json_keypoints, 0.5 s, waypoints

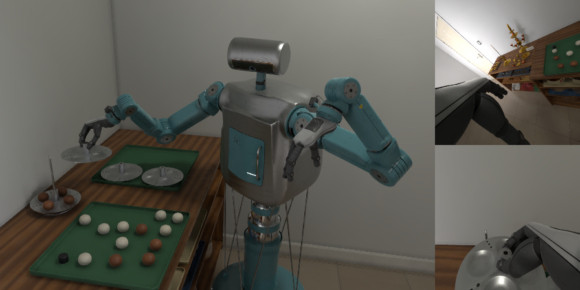R 607 -402 246, 56 20 -81, 34 -94 0, 17, tips 15 31 124, 21 62 125, 4 64 124. L 358 440 402, 0 0 -100, -100 0 0, 96, tips 15 12 123, 21 -106 124, 4 -106 125. Base. Camera 1117 1003 841, -59 -71 -38, -77 63 2
{"right": {"points": [540.6, -425.9, 342.6, 601.0, -384.5, 245.7, 613.5, -419.2, 245.7], "thumb": [15.5, 31.2, 123.9], "index": [21.4, 62.1, 124.6], "middle": [4.4, 64.0, 124.5]}, "left": {"points": [358.3, 439.9, 521.6, 300.3, 439.9, 401.5, 416.3, 439.8, 401.6], "thumb": [15.1, 12.0, 123.1], "index": [21.2, -105.6, 124.2], "middle": [4.1, -106.2, 125.3]}, "base": [0.0, 0.0, 0.000]}

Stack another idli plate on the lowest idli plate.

{"right": {"points": [620.2, -453.5, 378.3, 682.9, -418.9, 281.3, 690.5, -440.1, 281.3], "thumb": [17.4, 50.4, 117.5], "index": [20.5, 50.0, 120.2], "middle": [4.7, 57.3, 121.8]}, "left": {"points": [358.1, 440.3, 521.7, 300.2, 440.2, 401.6, 416.2, 440.1, 401.7]}}
